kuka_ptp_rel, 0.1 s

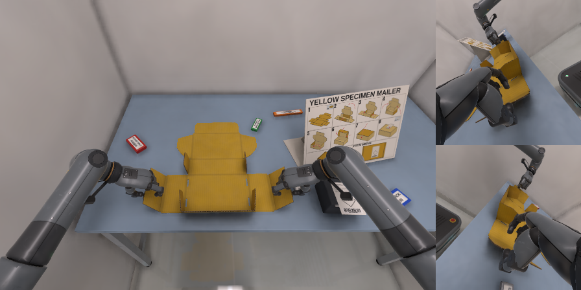R joints 4 42 -14 101 81 -75 -70, 457 -234 842, 1 10 -99, 9 99 11, 22, tips 18 21 105, 27 76 109, 6 44 75, -13 41 67. L joints 0 35 -8 104 76 -79 -69, 451 233 844, 3 -11 -99, -13 98 -12, 20, tips 18 -23 104, 27 -75 109, 6 -44 75, -13 -40 67. Torso joints 743. Base. Head 0 50. Camera 123 0 1494, 65 0 -76, 0 -100 0

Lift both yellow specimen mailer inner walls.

R: PTP_REL {A1 0.06, A2 -0.08, A3 -0.19, A4 0.60, A5 -0.28, A6 0.05, A7 0.71}
R: GRIP(17.5)
R: SET_thumb({thumb_x 0.2, thumb_y 0.2, thumb_z 1.4})
L: PTP_REL {A1 0.05, A2 -0.10, A3 -0.23, A4 0.58, A5 -0.28, A6 0.02, A7 0.68}
L: GRIP(18.5)
L: SET_thumb({thumb_x 0.3, thumb_y 2.1, thumb_z 1.0})
